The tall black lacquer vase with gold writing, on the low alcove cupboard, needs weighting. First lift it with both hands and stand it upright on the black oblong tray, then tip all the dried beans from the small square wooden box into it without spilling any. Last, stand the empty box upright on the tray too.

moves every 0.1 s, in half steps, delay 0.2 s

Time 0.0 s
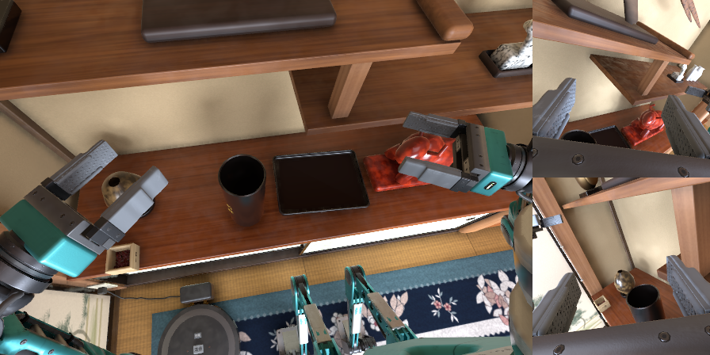C564 R557589309406507534534515593094e651646289 L461576290553507584583475450094e448639219

hold
R492514499500500498500 L503512506498498502500
R478534499499502494500 L506530513496494503500
R464556499497504490500 L509552523493490505500
R456574501496504486500 L513566530489486508500
R450586501495504482500 L516574536485484510500
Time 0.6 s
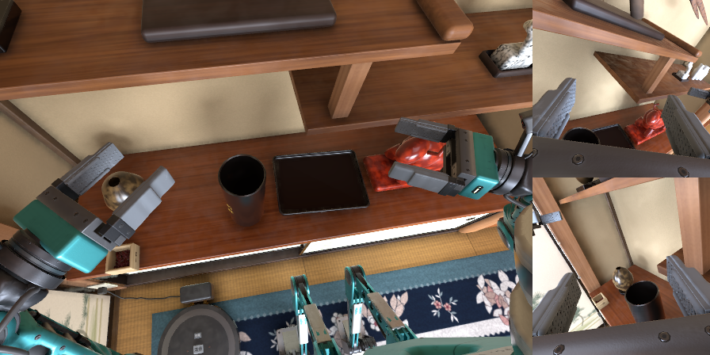C564 R551599309407513535537514592094e648649288 L462584294548512587586475456094e450643218

R448590502495506481460 L516580536484482513460
R447588500495508481460 L516582536484480513460
R446588502495508479460 L516580536484480513460
R445586510495508479460 L514582536482480513460
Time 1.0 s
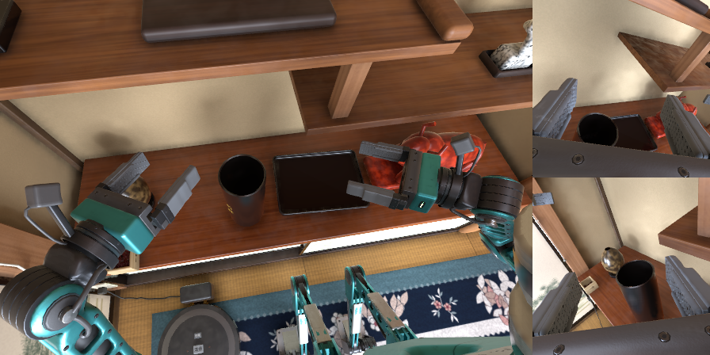C564 R541616309411525539542512590082e641655285 L465599301536525590593478469082e453648214

R440582519494508477464 L514584536480478513464
R436570530494510477500 L516584536480476515500e503506493
R434556544497510478500 L515584534482478515500
R434546556497508478500 L513582534484478513500
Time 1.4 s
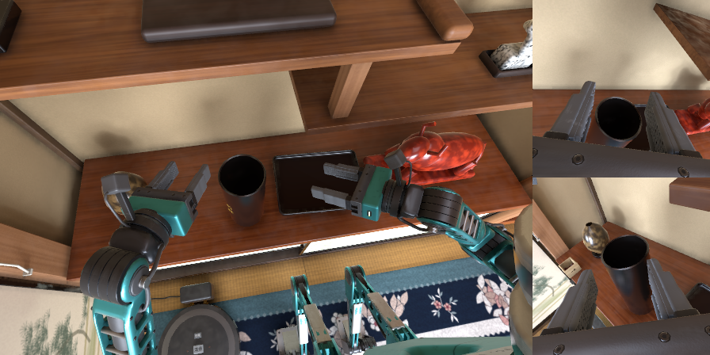C564 R527634313420541543550507586046e629657285 L468618309517541590598485488046e455650211

R433538563495508481500 L513582534484480513500
R435536564495510482500 L513580532484480513500
R437536566498510484500 L511578533485482510500
R442538561498510488500e446462516 L509574531487486510500
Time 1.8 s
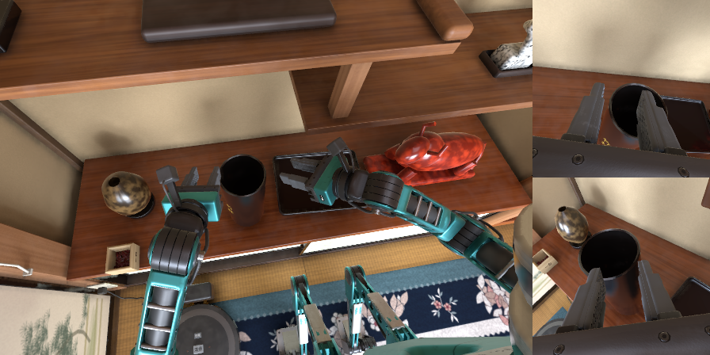C564 R512643326430554547556501583037e613651289 L471636317499553585600494505037e456651214

R451538552497508494500e465456521 L508568527491490507500
R466534543498506498500e483460523 L507554521494494503500
R477528536498504502500e490476514 L505542518
R487518524499502504500 L502526512
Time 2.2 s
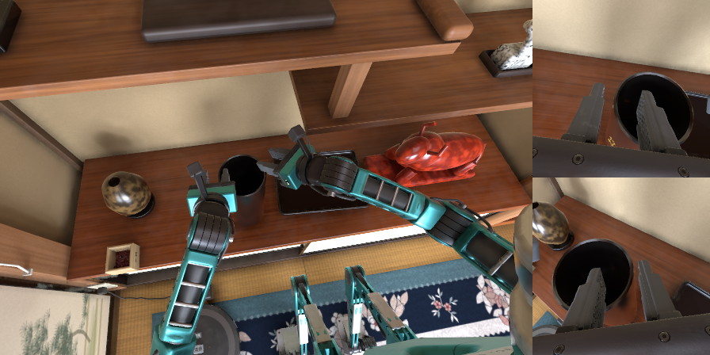C564 R501652337437560550561498579037e604642293 L473651323489559580599500514037e460656218

hold
hold
hold
R498504500 L500504500
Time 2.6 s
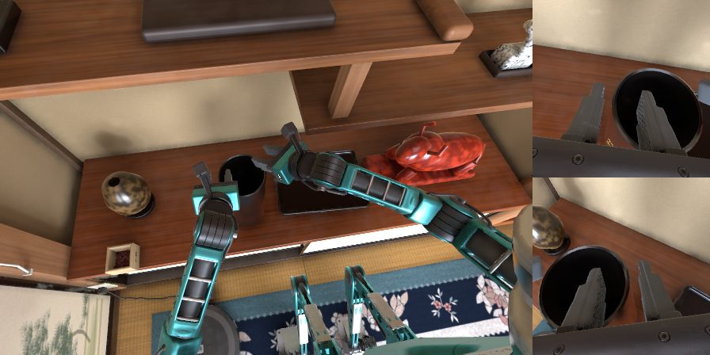C564 R500654340437559550562499579037e603641294 L473654325489559580599500514037e461657219

R493522505 L499522508
R486540512 L499542518
R478550517 L496552529
R474550518e480486501 L497552533
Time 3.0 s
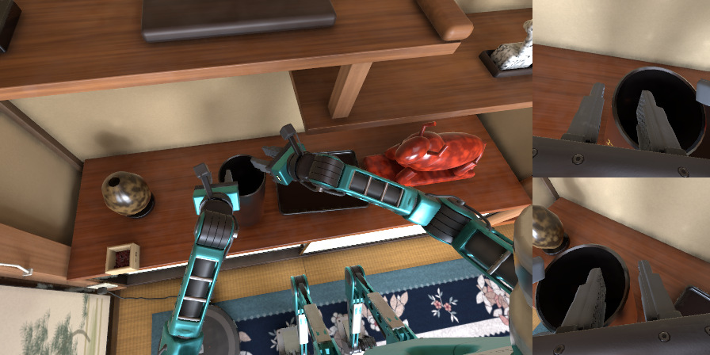C564 R497660342436559550562500579037e602642293 L473661328489559580599500514037e462658218

R478542517e483474509 L496540529
R484528517e487478506 L499528520
R491514507e492488503 L499514510
hold
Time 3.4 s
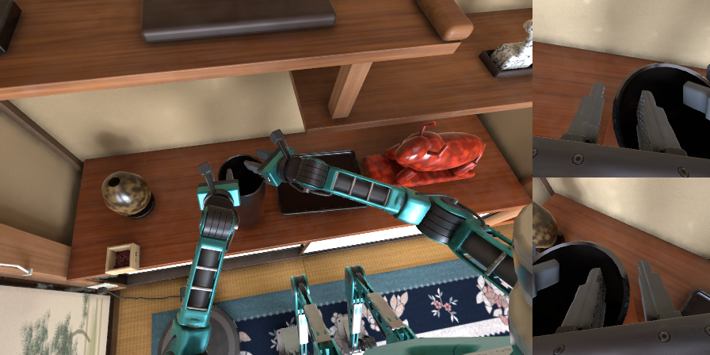C564 R493668345437559550562500579037e597639293 L472668333489559580599500514037e466661221

hold
R502500500500500500463 L500500500500500500463
R500502500 L498500500
hold
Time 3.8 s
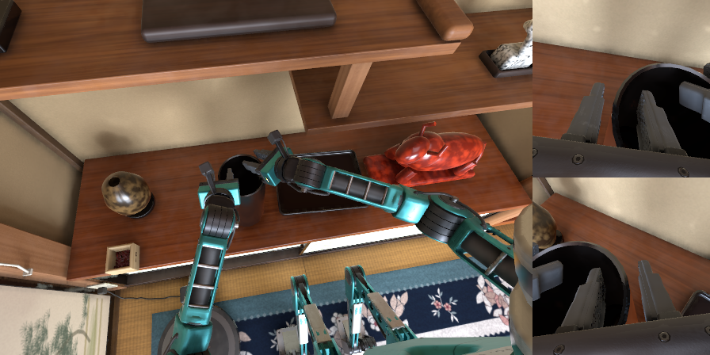C564 R493669345436559550562500579034e597638293 L472669333489559580599500514037e466661221

hold
hold
hold
hold
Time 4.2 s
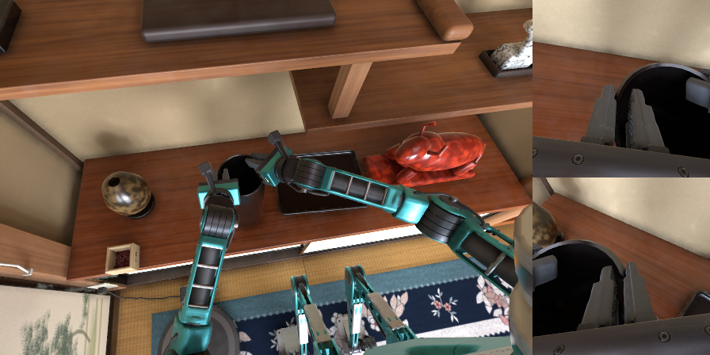C564 R493669345436559550561500579012e597638293 L472669333489559580599500513012e466661221

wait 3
R500488500498500500500 L500488500498498500500
R500474500496502499500 L500474500496498499500
R501450496494502499500 L502450498496498499500
R504438485492502499500 L508438489493498495500
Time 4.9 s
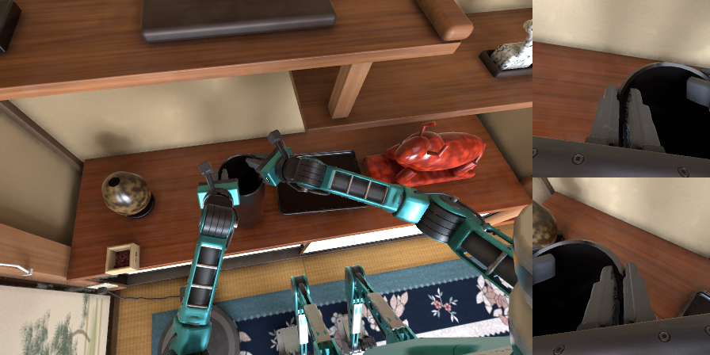C564 R493668345436560548560501580012e598637294 L472668333490560579599500512012e465660222

R520446461490502499500 L527446466493498495500
R541462437492504499500 L546462443495500497500
R556476431494506501500 L562474438498504498500
R564482438494508503500 L569480447498506498500
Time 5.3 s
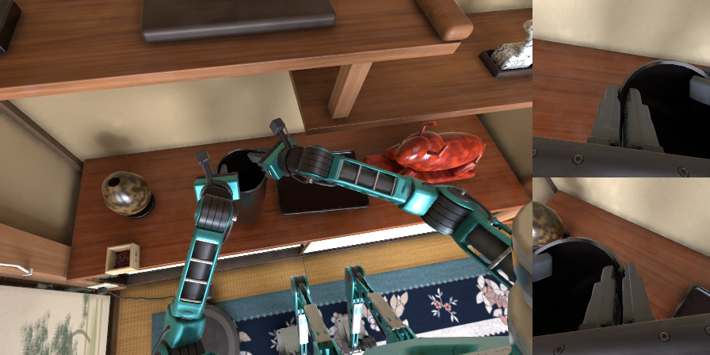C564 R497657340439564546562503579010e603635297 L476657328491565575599499513011e462657224

R576486456494510501500 L580486468497508496500
R585486475494512501500 L589486489497510496500
R590486493496514501500 L594488506497512496500
R591488503496516503500 L593488516499514496500
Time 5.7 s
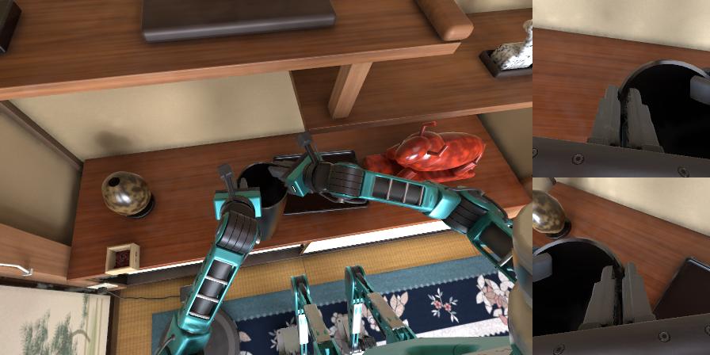C564 R514654329442566547566505575010e618639298 L492653318495568573600499507010e465658227

R593488510498518502500 L595490526499514496500
R591488517500518502500 L594490533501516496500e554510565
R590488521500518502500 L592490537501516496500e551504559
R588488523502518502500 L593490539504514497500e533486562
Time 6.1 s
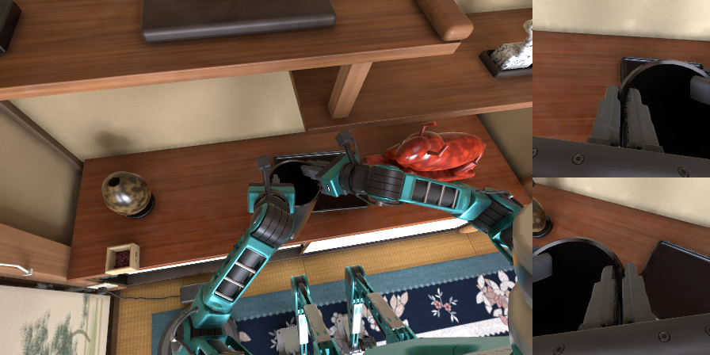C564 R534652331448568552574506567010e634641297 L511651323504569572600498496010e474660241

R589490525504516501500 L593492539506514497500e533484558
R587492525504516501500 L591494539506514497500
R587492527506514501500 L593494539506512497500e544486550
R585494528509512503500 L592496537508510497500e533476548
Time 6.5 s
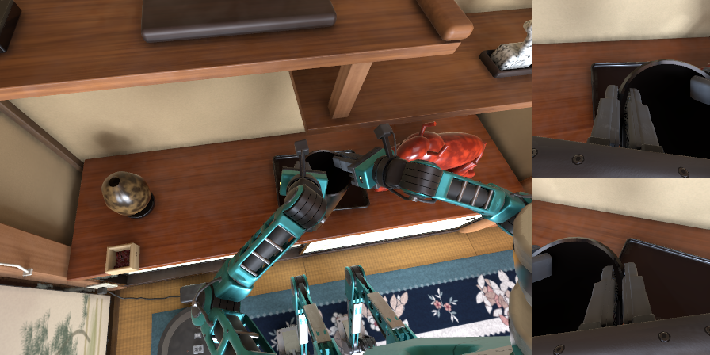C564 R557650338455566560582504557010e650640294 L533650333514566573599498483010e482658254

R585500528510510502500 L592500537510508499500e527472548
R581504530512506502500 L590504535512504498500e520462552
R573510531513502504500 L584510532514502498500e501430563
R563516529513500504500 L573514530514500500500e490402570
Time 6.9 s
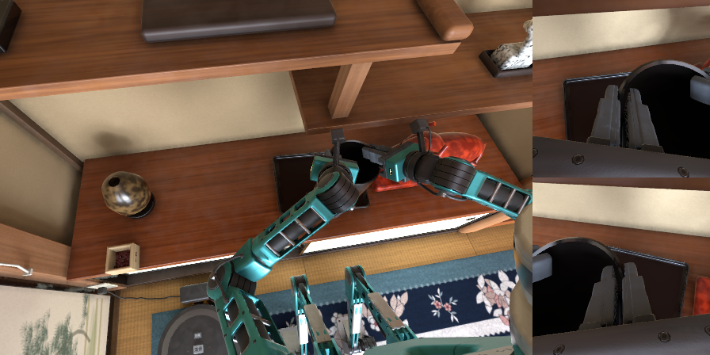C564 R574651344459562567585501552010e666637286 L550651341518562576597500477010e487652264

R546520525511500504500 L556520526512500498500e493394564
R532522522509500503500 L542522522510500499500e504400554
R517520516509500503500 L529520516508500499500e510410543
R508516511507500503500 L518516510506500499500e513426530
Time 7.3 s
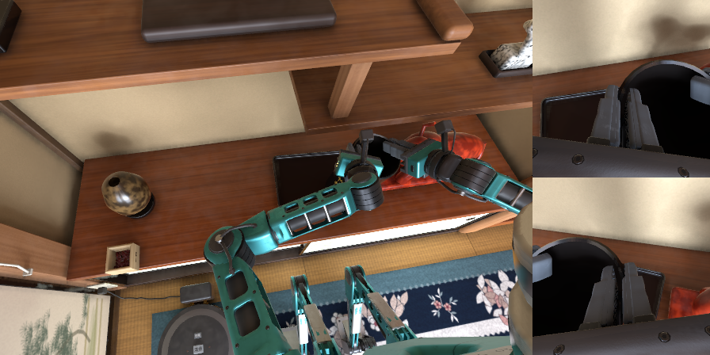C564 R588655351458554573585497552010e676636277 L563655347517554582597503478010e486630278

R499506504 L507506505e509454517
Le505480507
hold
L504496497502498498500
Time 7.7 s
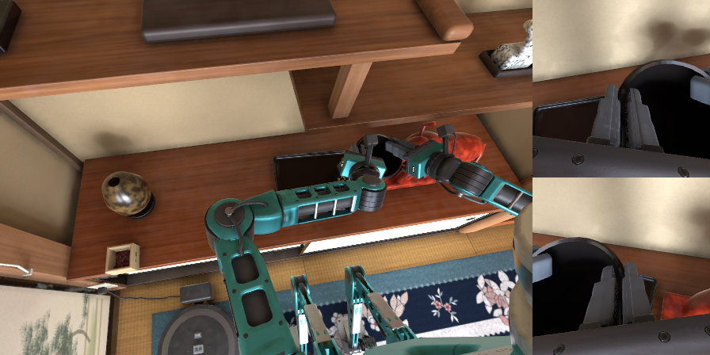C564 R590658354458552574585496552010e677637276 L566658350517552584597504478010e487620282

hold
hold
R495510497 L504508499e507488505
R496522499 L504522499e509474509
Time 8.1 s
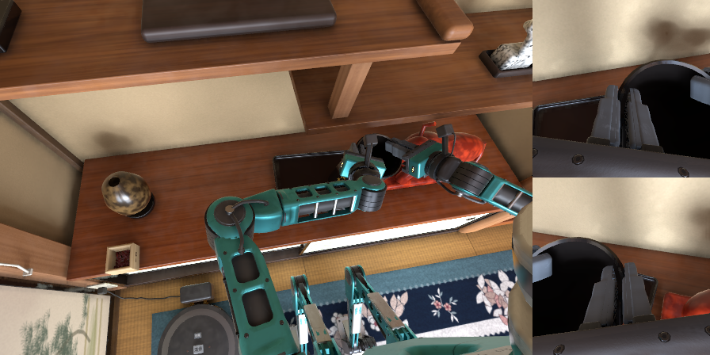C564 R590658354457552574585495552010e677637276 L566658350516551584598504478010e487620282

R494528503498500502500 L503528504500500498500e509484507
R493526507496500503500 L501526510496500499500e509500503
R490520518492500501500 L499520518491500497500e509502503
R489514524488500500500 L498514525489498496500
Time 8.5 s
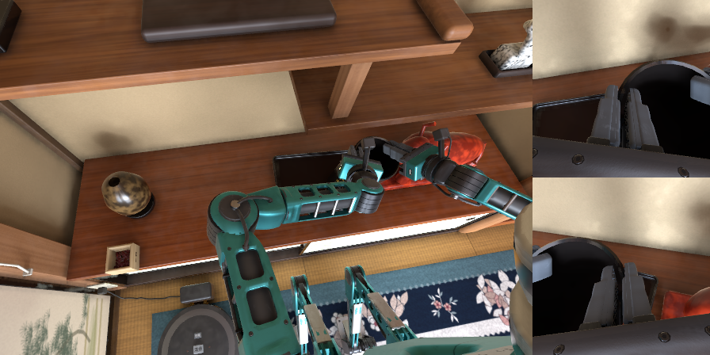C564 R590664354457552574585496552010e676639275 L566664350517552584597504478010e489616283

R490516526488500500500 L500516526489498496500
R491516522490500501500 L501516522490500498500
R492514513492500501500 L500514516491500497500
R493512507494500501527 L501512508495500497527
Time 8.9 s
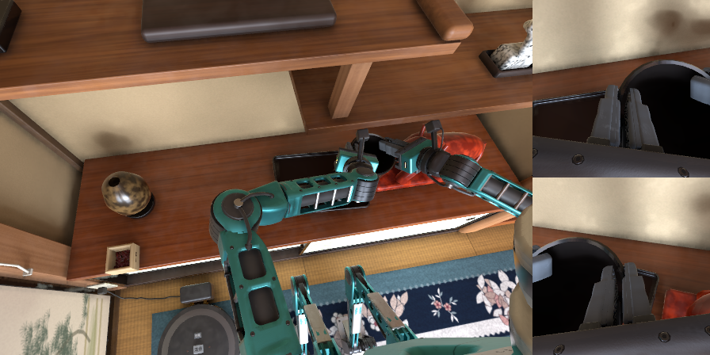C564 R589665360458558570585498552010e672637280 L565665356517558580598501478010e490615284

L503512504
R496510501498500502500 L504510499498498498500
hold
hold
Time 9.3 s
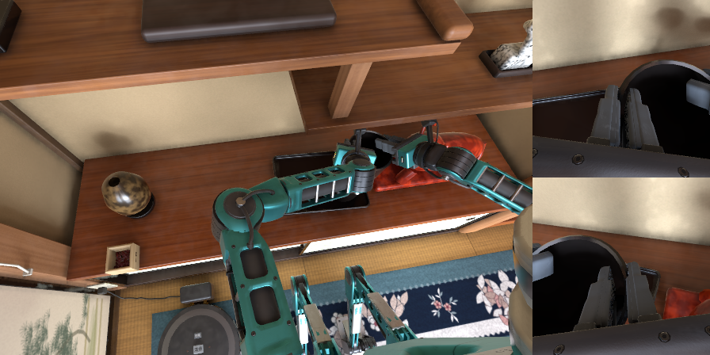C564 R588667362458560568585500552030e671638282 L565667358518560578598500478021e491615284

hold
L498500502
hold
hold
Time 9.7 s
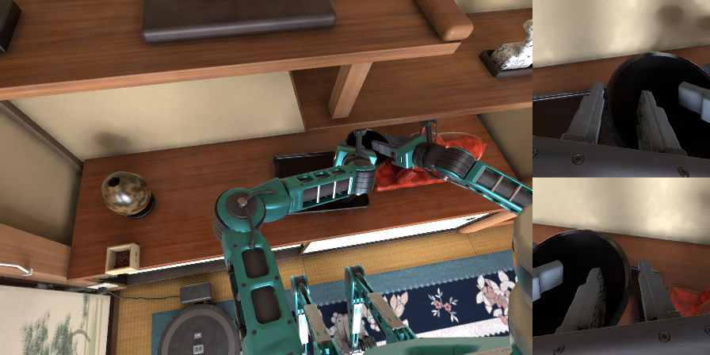C564 R588667362458560568585501552037e671638282 L565667358518560578598499478037e491615284

hold
R498498500505504505500 L494500501503490495500
R498494498512506510500 L492500499506480489500
R501484492517506516500e512516474 L494494485504474487500
